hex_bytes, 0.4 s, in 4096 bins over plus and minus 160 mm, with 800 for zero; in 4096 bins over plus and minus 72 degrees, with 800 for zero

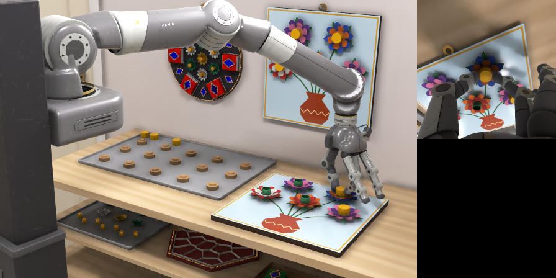R 375 668 1574, 2 100 -3, 53 -4 -85, 27, tips 0 -27 176, 30 110 168, 0 23 178, -30 116 164. Base. Camera 1527, 0 32 95, 100 -1 0

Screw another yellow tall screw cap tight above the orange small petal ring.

8007F47FC8057CCCFEEC0800800800800800800800800800800800800800800800
